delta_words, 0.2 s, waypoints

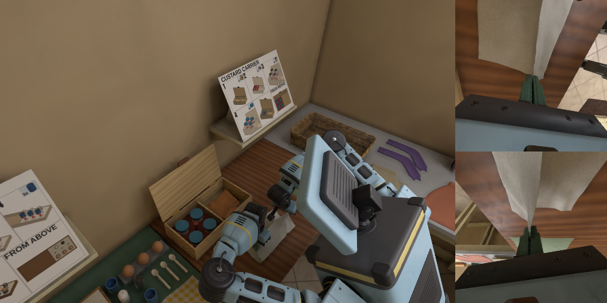R 287 1068 827, 38 88 29, -80 16 58, 2. L 121 1072 649, 8 100 -6, 74 -10 -66, 2. Base. Camera 1141, 0 65 76, 100 0 0

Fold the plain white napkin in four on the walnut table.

R left 7 down 7 away 8 tipaway 0 close 2 L left 9 down 8 away 9 tipaway 0 close 1 B500500500
